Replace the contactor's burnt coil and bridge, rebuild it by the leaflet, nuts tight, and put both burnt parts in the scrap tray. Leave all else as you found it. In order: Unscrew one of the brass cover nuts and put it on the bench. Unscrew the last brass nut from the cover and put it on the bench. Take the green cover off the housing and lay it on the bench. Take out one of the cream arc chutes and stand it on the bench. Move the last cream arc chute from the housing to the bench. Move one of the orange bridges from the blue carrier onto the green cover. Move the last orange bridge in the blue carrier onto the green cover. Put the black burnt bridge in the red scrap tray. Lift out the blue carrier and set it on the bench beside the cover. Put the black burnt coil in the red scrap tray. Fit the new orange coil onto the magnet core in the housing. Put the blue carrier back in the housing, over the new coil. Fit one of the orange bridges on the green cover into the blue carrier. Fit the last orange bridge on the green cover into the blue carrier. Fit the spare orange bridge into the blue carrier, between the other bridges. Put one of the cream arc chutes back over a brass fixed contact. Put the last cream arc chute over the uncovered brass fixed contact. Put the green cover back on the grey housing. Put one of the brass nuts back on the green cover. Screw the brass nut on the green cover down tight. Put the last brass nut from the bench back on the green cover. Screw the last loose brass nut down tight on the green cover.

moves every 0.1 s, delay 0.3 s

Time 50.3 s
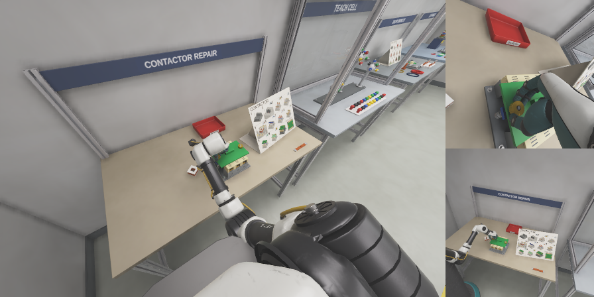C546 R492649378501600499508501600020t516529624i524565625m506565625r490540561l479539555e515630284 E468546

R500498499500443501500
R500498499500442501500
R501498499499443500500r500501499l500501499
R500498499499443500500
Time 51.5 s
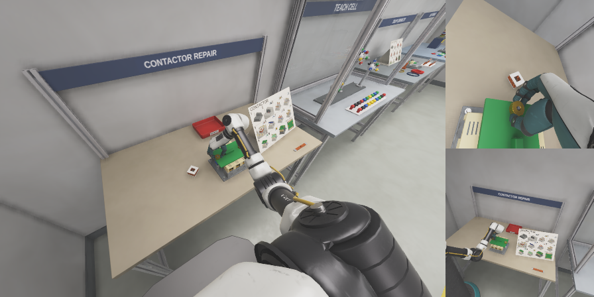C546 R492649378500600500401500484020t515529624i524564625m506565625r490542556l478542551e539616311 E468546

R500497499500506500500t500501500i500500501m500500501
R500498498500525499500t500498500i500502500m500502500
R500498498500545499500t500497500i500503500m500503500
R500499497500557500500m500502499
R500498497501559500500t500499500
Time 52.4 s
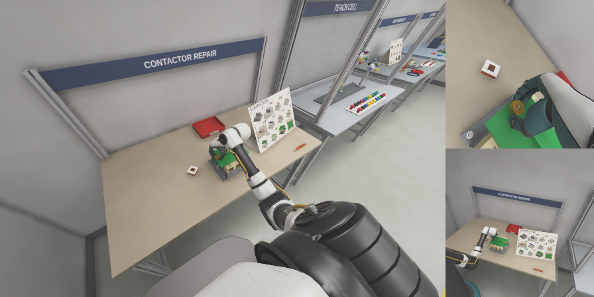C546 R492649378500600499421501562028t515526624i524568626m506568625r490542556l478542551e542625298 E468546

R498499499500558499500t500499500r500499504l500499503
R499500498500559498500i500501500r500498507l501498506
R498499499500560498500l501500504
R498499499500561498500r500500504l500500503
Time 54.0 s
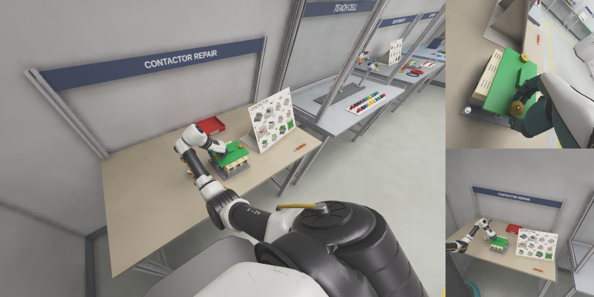C546 R492649378500600500593500536029t515525624i524569626m506569625r490540566l479539560e500618296 E468546

hold
R500498499500499500500t500504501i500494500m500496501
R500498499500497500500
R500498499500491500500t500504500m500495500
R500498498501483500500t500504499i499498499m500499499
R500499498500467500500t500509497i499496498m500497498r500500498l500501498
R500499498500453500500t501513496i499494498m500495498r500500497l501500497
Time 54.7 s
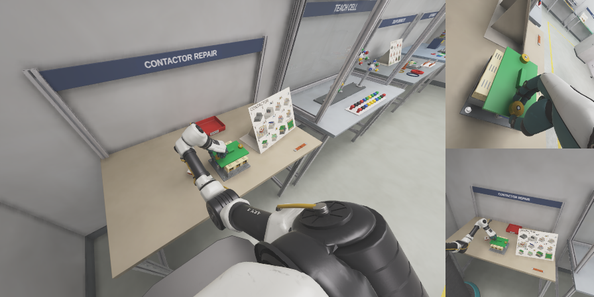C546 R492649378500600499592500538024t515527625i524566626m506566626r490540566l479539560e500618296 E468546

R501498498500445500500l501501497
R501498498501443500500i499493498m500495498r500500497l501501497
R501498498501442500500t499511497r500500497
R501497499501442501500r500500497l500500498
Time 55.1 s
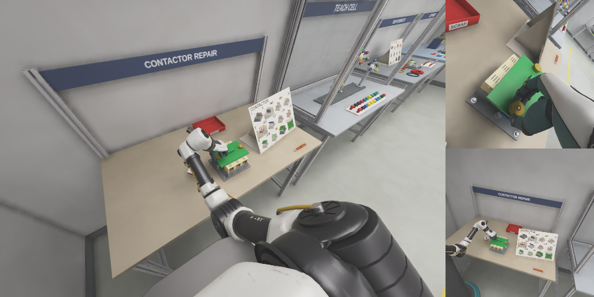C546 R493649378500600499569501572021t516529624i524565625m506565625r490540564l479539558e505624289 E468546

R501497499500443501500r500500497l500500498
R500497499500442500500
R500498498500443500500t498511497r500501497l500501498
R500497498500443501500
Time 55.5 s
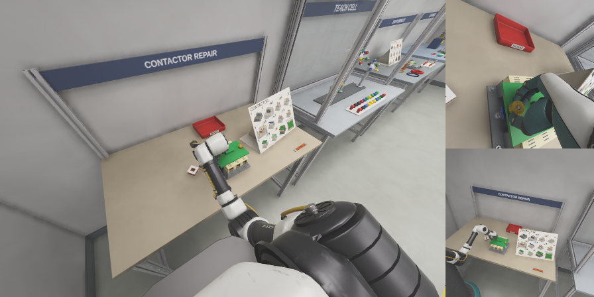C546 R493649378501600500498500600020t517529624i524565625m506565625r490540561l479540555e520631284 E468546

R501497499499442501500
R501497499499442501500r500501498l500501498
R501497499499442501500
R501497499499446501500
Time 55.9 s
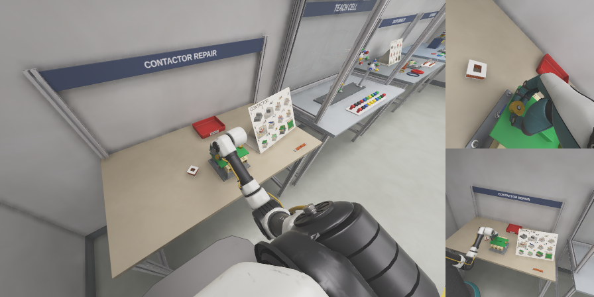C546 R492649378501600501427501569020t515530624i524565625m506565625r490541558l478541552e539628293 E468546

R500497499499465501500r500502499
R500497499499484500500
hold
hold
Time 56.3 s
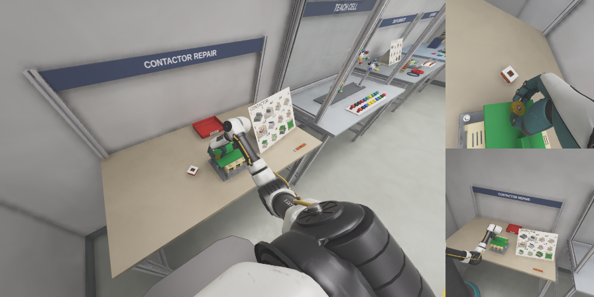C546 R492649378500600501400500498020t515530624i524565625m506565625r490542556l478542551e541618308 E468546

R500497498500502500500t500508498i499495499m500496499
R500497498500506500500t500503500i500498500m500498500
R501497498500525500500t500499500i500501500m500501500
R501498498500545499500t500497500i500503500m500503500
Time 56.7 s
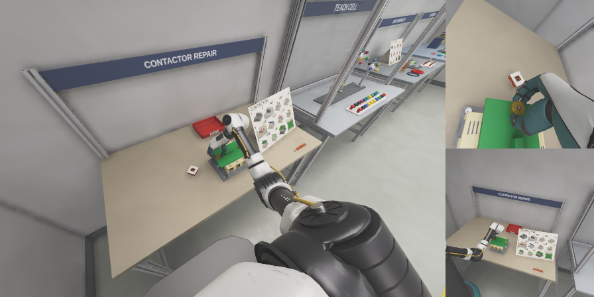C546 R493649378500600500401500484020t515530624i524565625m506565625r490543555l478542550e539616311 E468546

R500498498501557500500
R499498498501560500500
R498499498501560500500
R498499499500558500500
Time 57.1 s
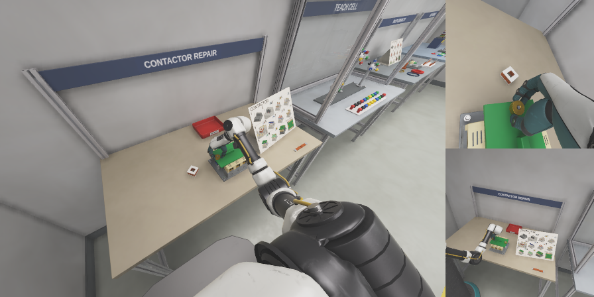C546 R493649377501600499401501515024t514528624i525567625m507568626r490543555l478542550e544620305 E469546

R498500499500557500500
R498499499500558499500
R498500498500558498500r500500501
R498499498500559498500t501499500r500499502l500499501
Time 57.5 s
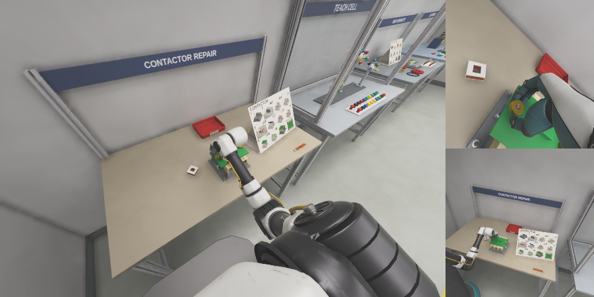C546 R493649378500600500443500582027t514526624i524569625m506569625r490543555l478542550e536630291 E468546

R498500499500560499500r500498506l501498505
R498499500500561499500
R498499500499561499500t500499500i499501500l500499503
R498498499499558499500r499500503l500500502
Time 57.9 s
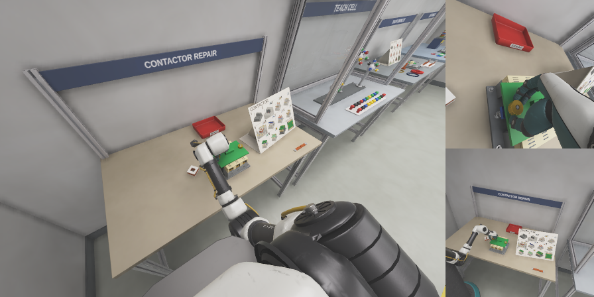C546 R493649378499600500520500598027t514526624i524568625m506569625r490543556l478542551e515630284 E468546

R498498498499542499500r500500502
R499498498499520499500r500500502l500500502
Rr500500502
Rl500500502
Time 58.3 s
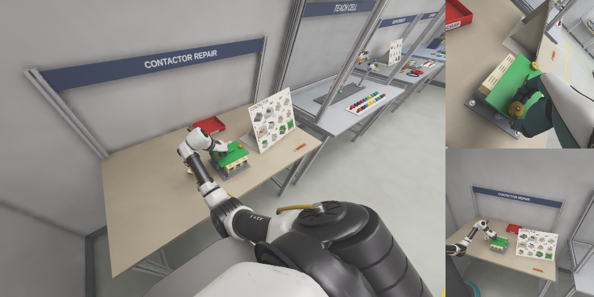C546 R493649378499600500585501552029t515525624i524569625m506569625r490541562l478540556e502621293 E468546

hold
Rt500504500i500495500m500495500r500499502l501499502
R499498499500498500500
R499498499500495500500t500504500i500495500m500496500r500499501
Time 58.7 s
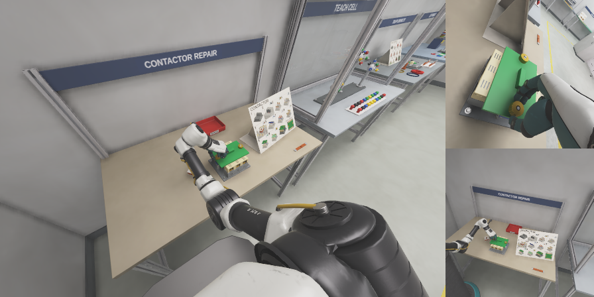C546 R493649378500600500593500536029t515525624i523569625m506569625r490541564l478540558e500618296 E468546

R500498498500489500500t500501500i500499500m500499500
R500498498500479500500t501506499i500497499m500497499r500500498l500500499
R500499498500463500500t501511497i499495498m500495498r500500497l501500497
R500499498500450500500t501512497i499494498r500500497
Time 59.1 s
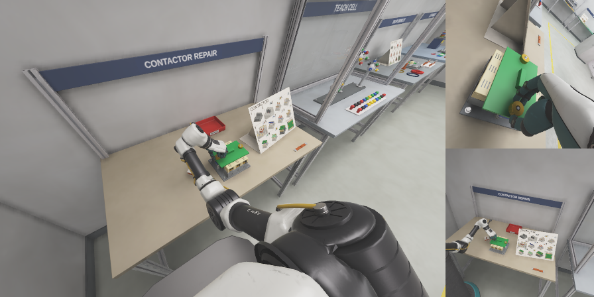C546 R493649378500600500592500539023t515527624i523566626m506565626r490540566l479539560e500619296 E468546

R500498498501444500500t500512497i499492498m500493498r500500497l501501497
R500498498501443500500r500500497l501500497
R501498498501443500500r500500497
R500498498500443500500t499511497r500500497l500500498
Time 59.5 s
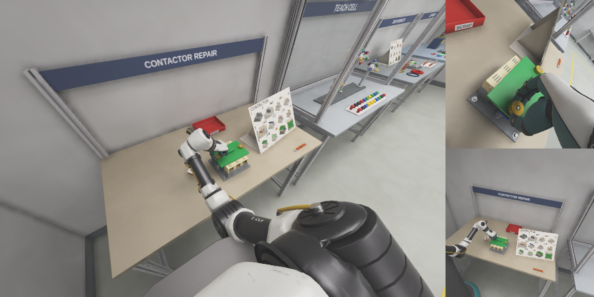C546 R493649378500600499565501576021t516529624i523565625m506564625r490540564l479539557e505625288 E468546

R500498498500442500500
R500498498499442501500r500501497l500501498
R501498498499442501500
R501498498499443501500
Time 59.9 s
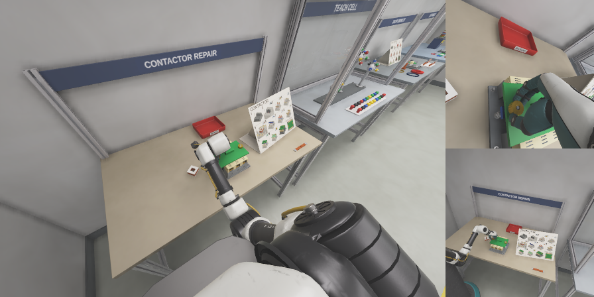C546 R493649378501600500492500600020t516529624i524565625m507564626r490540560l479539554e521631285 E468546

R501499498499443501500r499501499l500501499
R501498498499443500500
R501498499499442500500
R501498499499451501500m499493497r500501499l500501499
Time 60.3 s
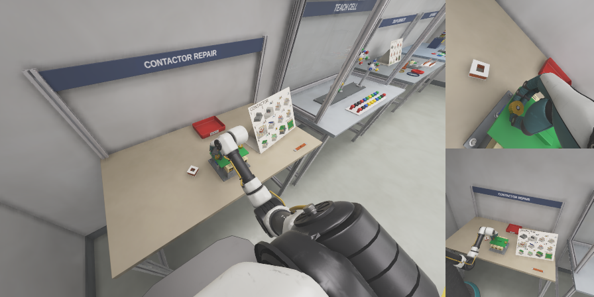C546 R492649378501600500423501563020t516529624i524565625m507564626r490541558l479540552e540627295 E468546

R501498498499471501500
hold
hold
R501497498t500510498i499494499m500495498r500501499
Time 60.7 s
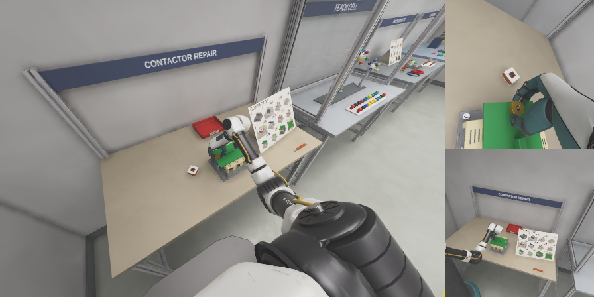C546 R492649378500600501400500493020t515529624i524565625m506564626r490542557l478541551e541617309 E468546

R501497498499506500500t500504499i500498499m500498499r500501500
R501497498499525499500t500499500i500501500m500501500r500499500
R501498498500546499500t501497500i500503500m500502500r500499500
R500497498501558499500t501496500i500503500m500503500
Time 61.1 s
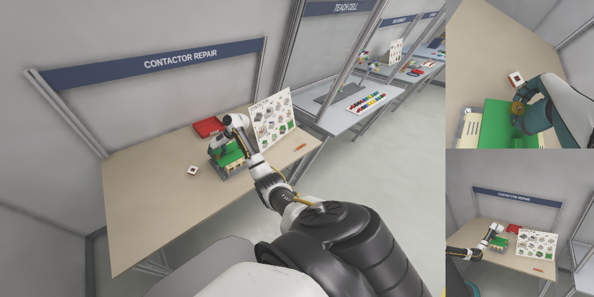C546 R493649378500600500401500484020t515529624i524565626m505564625r490542556l478542551e540616310 E468546

R499498498501560500500
R498498499501559501500t500499500m500500499
R498499499500559500500
R498499499500558499500
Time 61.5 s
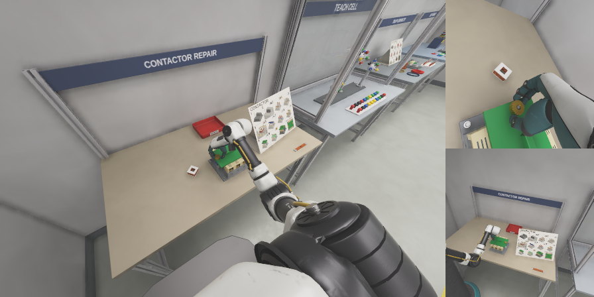C546 R493649377501600500406501535027t515527624i524568626m505568626r490542556l478542551e544623301 E469546

R498499499500558499500m500501500r500499502l500499501
R498499499500558499500
R498498499500560499500t500499500r500500503l500499501
R498499499500561498500m501500500r500500503l501499505
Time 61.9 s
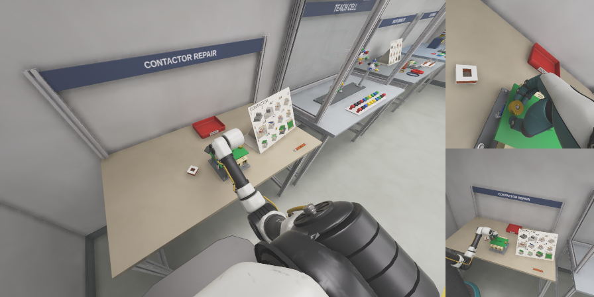C546 R493648378499600499461501592028t515525624i524569626m505568625r490542556l478542551e530631288 E468546

R498499499500561498500r500499506l501499504
R498499500500560498500r500499505
R499498500500559499500r500500504l500500502
R499497499500542499500r500500502
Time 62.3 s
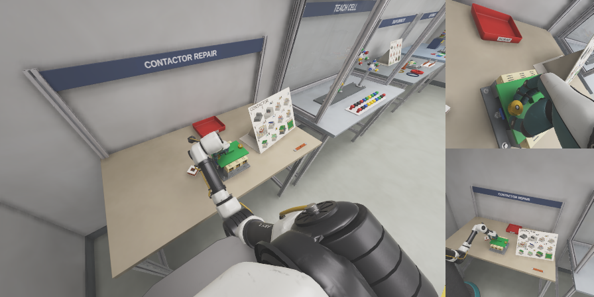C546 R493649378499600499540501592029t515525624i524569626m506569625r490541559l478540553e511628285 E468546

R499496498500519499500r500500502l500500502
Rl500500502
hold
R500498499
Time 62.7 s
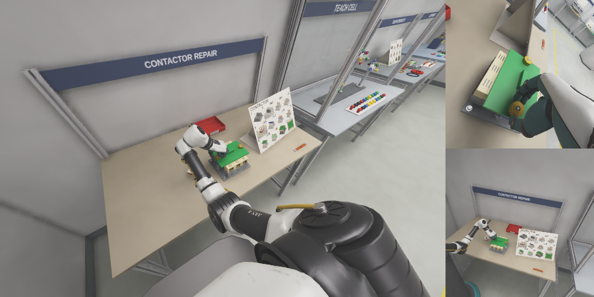C546 R493649378500600500592500540029t515525624i524569626m506569625r490540565l478540557e500619295 E468546

Rt500504500i500494500m500495500l501499501
R499499500500499500500
R499499499500495500500t500504500m500495500
R500498498500489500500t500502499i499498499m500500499
